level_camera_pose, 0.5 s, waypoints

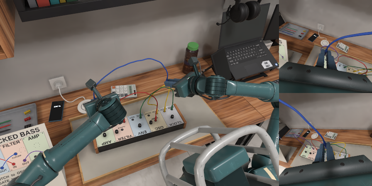R 119 562 610, -59 50 63, 72 -1 69, 8. L -160 571 518, -42 57 71, 86 1 50, 8. Base. Camera 919, 0 71 70, 100 0 0
R530641403441550563572499569008 L460643380458557571586501550008 B500500500

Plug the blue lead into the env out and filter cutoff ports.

R530641403441550563572499569000 L460643380458558570586501550000 B476510501
